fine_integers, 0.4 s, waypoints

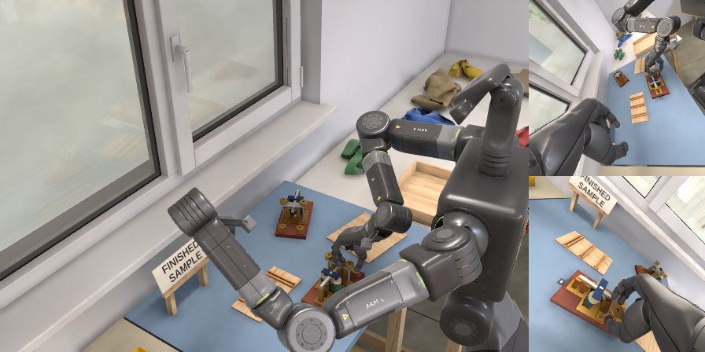R 299 19 97, 1 1 -100, 99 -13 1, 34, tips 14 23 124, 25 73 125, 6 71 123, -10 41 61, -22 40 56. L 448 379 344, 0 -1 -100, -26 97 -1, 17, tips 15 -24 124, 15 -69 126, 7 -43 74, -10 -40 66, -21 -40 59. Base. Camera -118 1156 1167, 43 -72 -54, -87 -49 -4
29859,1888,9684,23578,20744,172,3353,1425,2332,12382,2516,7279,12515,579,7090,12314,-1014,4119,6056,-2170,4004,5608,44805,37930,34420,-4069,31129,-103,1664,1526,-2426,12439,1525,-6868,12568,654,-4313,7410,-972,-4007,6577,-2098,-3950,5904,0,0,0

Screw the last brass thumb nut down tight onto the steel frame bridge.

29841,1505,9457,18170,25638,9,2840,1515,2895,12432,2332,7138,12567,600,7116,12588,-1016,4016,6647,-2102,3908,5937,44870,37921,34395,-4068,31138,-108,1694,1539,-2414,12441,1518,-6844,12563,648,-4329,7347,-981,-4026,6535,-2071,-3953,5908,8,5,3
